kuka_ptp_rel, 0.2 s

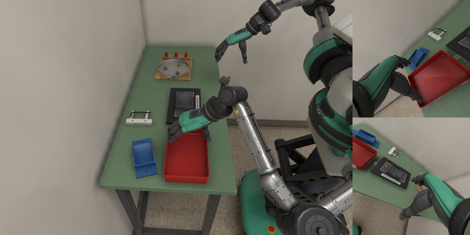R joints 6 115 29 131 96 -67 54, 432 -236 238, 0 0 -100, 100 0 0, 96, tips 15 -12 123, 21 106 124, 4 106 125, -13 107 122, -28 104 102. L joints 76 41 -47 108 49 -97 47, 562 157 170, 0 0 -100, -100 0 0, 96, tips 15 12 123, 21 -106 124, 4 -106 125, -12 -107 122, -28 -104 102. Torso joints 211. Base. Camera 526 595 695, 13 -70 -71, -99 -17 -2

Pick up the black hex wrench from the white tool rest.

R: PTP_REL {A1 -0.22, A2 0.33, A3 0.16, A4 -0.08, A5 0.09, A6 0.16, A7 0.12}
L: PTP_REL {A1 -0.05, A2 0.09, A3 0.07, A4 -0.05, A5 0.08, A6 0.08, A7 -0.09}
SET_base({forward 31.3, left -16.7, turn_left 4.68})
